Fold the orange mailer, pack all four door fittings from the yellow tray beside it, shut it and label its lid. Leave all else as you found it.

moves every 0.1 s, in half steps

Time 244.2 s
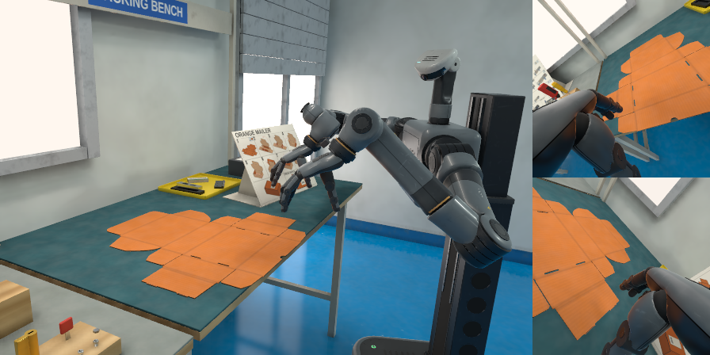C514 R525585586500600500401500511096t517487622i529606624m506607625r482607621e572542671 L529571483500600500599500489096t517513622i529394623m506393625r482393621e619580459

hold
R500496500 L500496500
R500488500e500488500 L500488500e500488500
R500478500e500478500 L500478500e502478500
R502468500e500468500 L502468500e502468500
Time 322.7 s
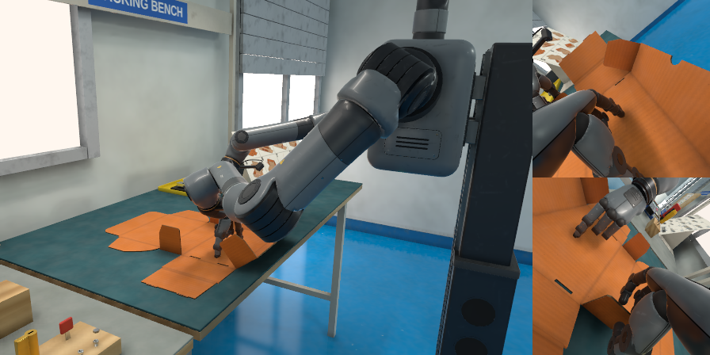C514 R464604568482598510453500412014t517524607i526566609m506544575r487540567e565530584 L477614517500600501458501409061t517507622i528405626m506456575r487460567e503552418

Rt500503500
Rt500501499i500498499
Rt500505498i499493497m500500497r500500498
Rt500502500i500498500m500499500r500501500
R498502500t500503501i500497501m500500501r500500501
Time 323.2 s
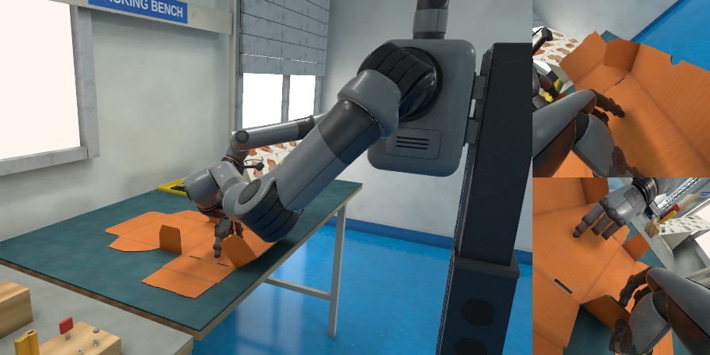C514 R464604568481598510453500412008t518528606i525561607m506544574r487540566e566530585 L477614517500600501458501409061t517507622i528405626m506456575r487460567e503552418

Rt500503501i500497502r500500501
hold
Rt500503500i500495500
Rt500504500i500495500
Ri500495500
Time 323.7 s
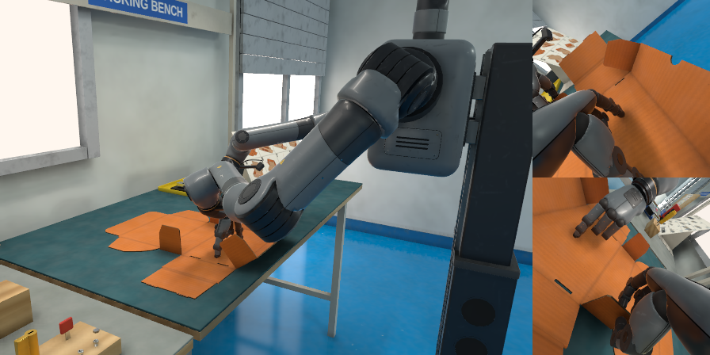C514 R464604568481598510453500412001t518533608i525555609m506544575r487540567e566530585 L477614517500600501458501409061t517507622i528405626m506456575r487460567e503552418

Rt500504500i500495500
Rt501504498i500496497m500500498r500500499
Rt501510494i499492493m500500497r500500497
Rt502515491i499488490
Rt502514492m500500497r500500497
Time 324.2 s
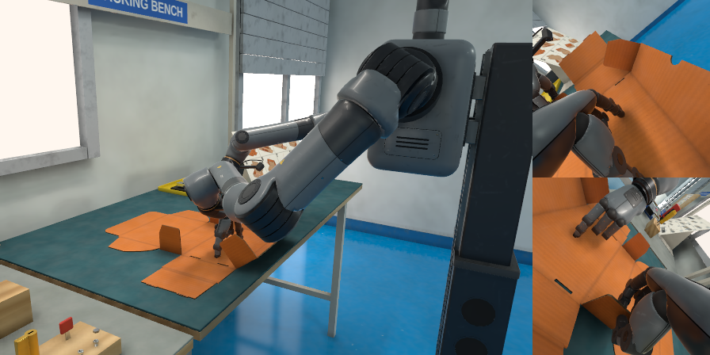C514 R464604568481598510453500412000t518535607i524551607m506545574r487540564e566530585 L477614517500600501458501409061t517507622i528405626m506456575r487460567e503552418

Rt502516492i499487491m500500497r500500497
Rm500500497r500500497
Rm500500497r500500497
R502498496m500500497r500500497
R515490481
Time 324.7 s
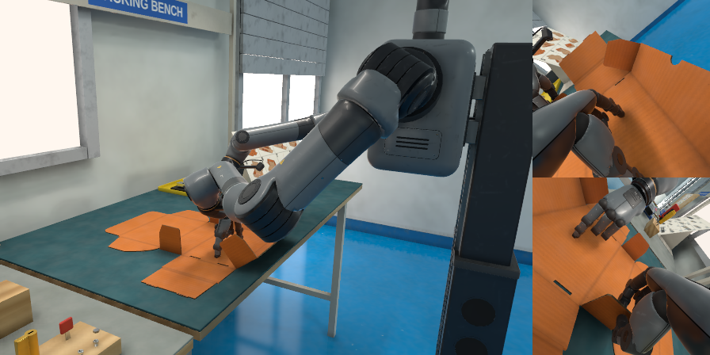C514 R464603567481598510452500412000t518536607i524551608m506546569r487541560e566530585 L477614517500600501458501409061t517507622i528405626m506456575r487460567e503552418

R528484468i499486490m500500497r500501498
R542486465
R552492466
R558504468t505516491m500499498r500501499
R558514468498498496500
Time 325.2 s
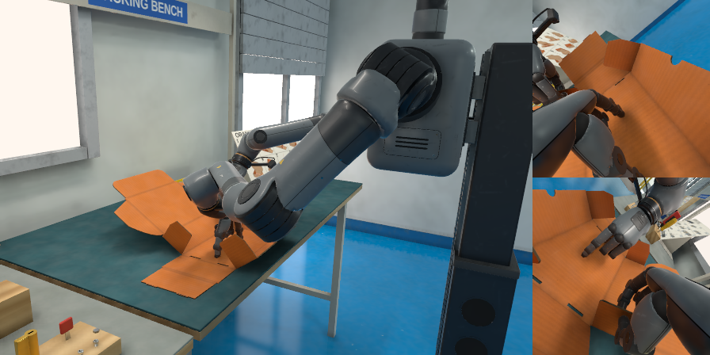C514 R474599561480597511452500412000t514536608i524550609m506547565r487542558e577528590 L477614517501600501458501409061t518507622i528405626m506456575r487460567e503552418

R556528468e535496511
R552538470e531502506
R546546473
R536548477
R521536486
